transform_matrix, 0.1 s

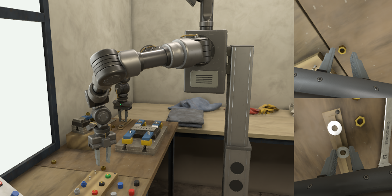R 574 -253 40, 0 0 -100, 100 0 0, 29. L 452 356 39, 1 0 -100, -66 -76 0, 37. Base. Camera -6 1362 542, 24 -95 -21, -97 -25 -1
right matrix: -0.004 1.000 -0.001 0.574 1.000 0.004 0.000 -0.253 0.000 -0.001 -1.000 0.040; gripper: 0.029
left matrix: 0.755 -0.655 0.008 0.452 -0.655 -0.755 -0.002 0.356 0.007 -0.004 -1.000 0.039; gripper: 0.037
base: 0.000 0.000 0.000

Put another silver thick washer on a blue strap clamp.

right matrix: -0.003 1.000 -0.001 0.574 1.000 0.003 -0.001 -0.253 0.000 -0.001 -1.000 0.049; gripper: 0.000
left matrix: 0.755 -0.655 0.008 0.451 -0.655 -0.755 -0.002 0.356 0.007 -0.004 -1.000 0.039
